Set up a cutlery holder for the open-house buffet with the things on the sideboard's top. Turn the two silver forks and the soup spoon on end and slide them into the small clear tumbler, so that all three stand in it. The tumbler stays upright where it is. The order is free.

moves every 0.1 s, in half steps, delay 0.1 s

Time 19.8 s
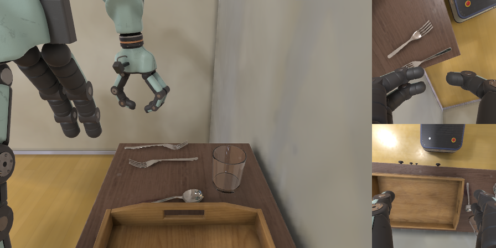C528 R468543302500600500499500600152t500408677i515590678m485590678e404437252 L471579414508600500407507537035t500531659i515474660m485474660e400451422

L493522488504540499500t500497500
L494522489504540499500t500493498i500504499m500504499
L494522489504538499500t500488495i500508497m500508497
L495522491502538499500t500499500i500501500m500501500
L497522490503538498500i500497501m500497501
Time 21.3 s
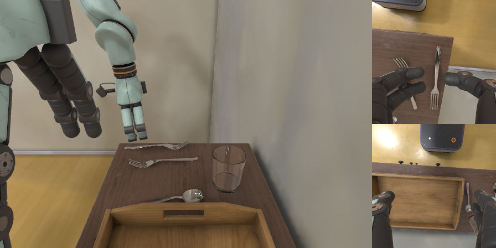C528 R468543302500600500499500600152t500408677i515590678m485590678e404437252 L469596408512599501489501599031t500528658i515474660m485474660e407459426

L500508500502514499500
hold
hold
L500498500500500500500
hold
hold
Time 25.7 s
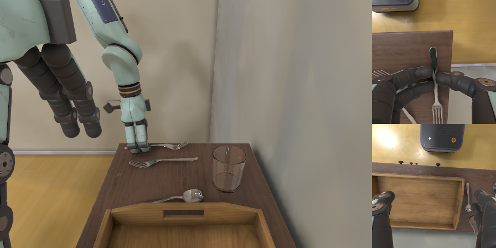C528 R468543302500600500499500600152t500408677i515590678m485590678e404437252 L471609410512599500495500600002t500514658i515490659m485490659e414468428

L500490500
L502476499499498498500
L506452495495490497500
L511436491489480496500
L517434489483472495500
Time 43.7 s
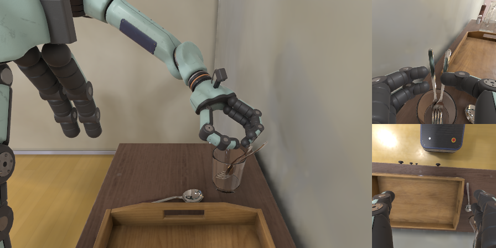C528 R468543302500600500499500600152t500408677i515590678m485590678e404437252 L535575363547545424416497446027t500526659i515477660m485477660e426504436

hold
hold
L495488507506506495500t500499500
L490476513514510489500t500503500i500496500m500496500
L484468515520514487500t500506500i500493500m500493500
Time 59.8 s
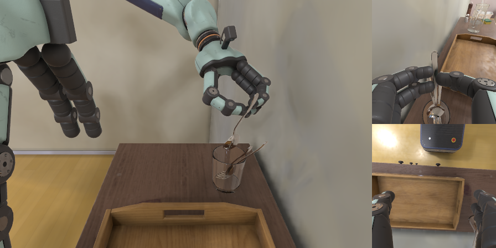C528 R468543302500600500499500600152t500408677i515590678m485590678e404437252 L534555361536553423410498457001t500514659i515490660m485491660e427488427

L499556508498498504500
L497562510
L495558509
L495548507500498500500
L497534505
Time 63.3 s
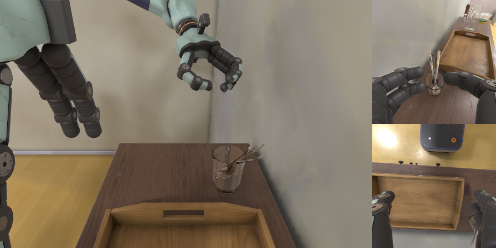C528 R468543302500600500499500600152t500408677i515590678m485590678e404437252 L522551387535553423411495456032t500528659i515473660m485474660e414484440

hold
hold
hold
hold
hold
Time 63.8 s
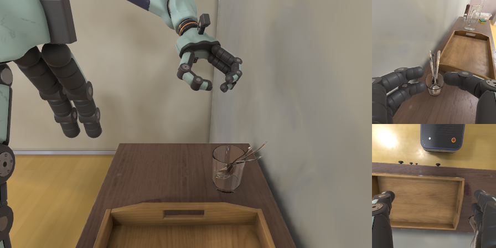C528 R468543302500600500499500600152t500408677i515590678m485590678e404437252 L522551387535553423411495456032t500528659i515473660m485474660e414484440

done
